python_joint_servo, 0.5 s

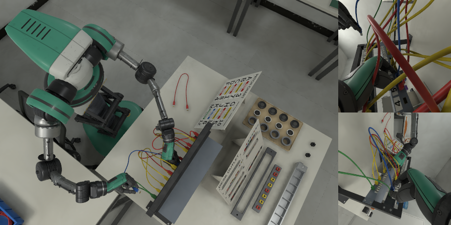R joints 26 53 12 107 86 -71 -92, 558 -355 301, 81 -7 -58, 9 100 0, 1, tips 15 35 125, 16 59 126, 7 45 63, -10 43 56, -22 42 51. L joints 75 0 -61 58 63 -40 -75, 680 -159 195, 77 -15 -62, 19 98 0, 0, tips 18 -36 124, 16 -57 126, 6 -45 62, -10 -43 56, -22 -42 51. Torso joints 227. Base. Camera 710 -311 1310, -16 32 -93, 90 43 0
right.servo_j([0.448, 0.922, 0.218, 1.865, 1.506, -1.234, -1.603])
right.gripper.move(0.001)
right.move_thumb(0.015, 0.035, 0.125)
right.move_index(0.016, 0.059, 0.126)
right.move_middle(0.007, 0.045, 0.063)
right.move_ring(-0.010, 0.043, 0.056)
right.move_little(-0.022, 0.042, 0.051)
left.servo_j([1.305, 0.006, -1.062, 1.007, 1.105, -0.693, -1.303])
left.gripper.move(0.000)
left.move_thumb(0.018, -0.036, 0.124)
left.move_index(0.016, -0.057, 0.126)
left.move_middle(0.006, -0.045, 0.062)
left.move_ring(-0.010, -0.043, 0.056)
left.move_little(-0.022, -0.042, 0.051)
torso.move(0.227)
base.move(0.000, 0.000, 0.000)

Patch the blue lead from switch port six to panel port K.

right.servo_j([0.453, 0.922, 0.212, 1.862, 1.505, -1.234, -1.603])
right.gripper.move(0.000)
right.move_thumb(0.018, 0.055, 0.117)
right.move_index(0.019, 0.040, 0.118)
right.move_middle(0.007, 0.045, 0.062)
right.move_ring(-0.010, 0.042, 0.056)
right.move_little(-0.021, 0.041, 0.051)
left.servo_j([1.309, 0.011, -1.057, 1.003, 1.108, -0.693, -1.310])
left.move_thumb(0.021, -0.074, 0.103)
left.move_index(0.024, -0.019, 0.103)
left.move_ring(-0.010, -0.043, 0.055)
left.move_little(-0.021, -0.042, 0.051)
